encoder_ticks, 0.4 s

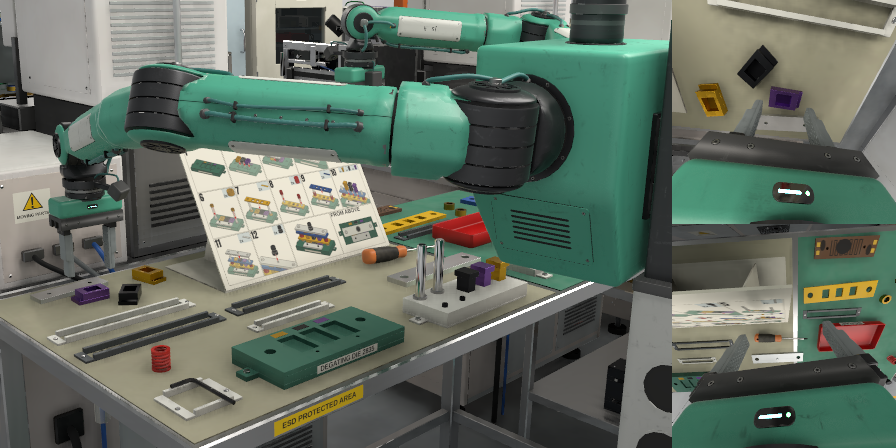R joints 103 41 -94 88 -80 95 -133, 646 -246 244, -1 0 -100, 0 -100 0, 110. L joints 95 31 -116 54 -72 74 10, 770 337 61, 0 1 -100, 16 99 0, 62. Torso joints 610. Base. Camera -421 1154 522, 60 -75 -27, -78 -63 1
3224,2519,975,3049,1136,3132,531,110,3126,2396,728,2660,1223,2888,2165,62,610,0,0,2048

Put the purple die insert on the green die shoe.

3223,2519,975,3048,1136,3132,531,110,3111,2389,728,2648,1221,2877,2162,62,610,0,0,2048
